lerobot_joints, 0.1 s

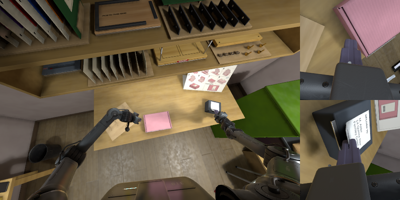R joints 10 59 -73 55 22 -6 6, 400 -639 101, 70 -24 -67, 63 -22 74, 0. L joints 19 27 -48 88 -61 -37 72, 374 69 155, 2 -37 -93, -59 -75 29, 0. Torso joints 780. Base. Head -5 69. Camera 216 -5 1007, 36 -3 -93, -9 -100 0
{"right_j1.pos": 10.3, "right_j2.pos": 59.4, "right_j3.pos": -72.6, "right_j4.pos": 55.4, "right_j5.pos": 22.4, "right_j6.pos": -5.8, "right_j7.pos": 6.5, "right_grip.pos": 0, "left_j1.pos": 18.8, "left_j2.pos": 27.0, "left_j3.pos": -47.8, "left_j4.pos": 87.9, "left_j5.pos": -61.4, "left_j6.pos": -37.2, "left_j7.pos": 71.9, "left_grip.pos": 0, "t1.pos": 779.8, "forward.pos": 0.0, "left.pos": 0.0, "turn_left.pos": 0.0, "pan.pos": -5.0, "tilt.pos": 68.8}

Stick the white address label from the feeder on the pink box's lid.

{"right_j1.pos": 8.8, "right_j2.pos": 63.0, "right_j3.pos": -72.4, "right_j4.pos": 61.5, "right_j5.pos": 23.2, "right_j6.pos": -8.5, "right_j7.pos": 6.4, "right_grip.pos": 0, "left_j1.pos": 18.8, "left_j2.pos": 27.0, "left_j3.pos": -47.9, "left_j4.pos": 88.0, "left_j5.pos": -61.4, "left_j6.pos": -37.2, "left_j7.pos": 71.9, "left_grip.pos": 0, "t1.pos": 779.8, "forward.pos": 0.2, "left.pos": -0.1, "turn_left.pos": 0.0, "pan.pos": -5.0, "tilt.pos": 68.7}
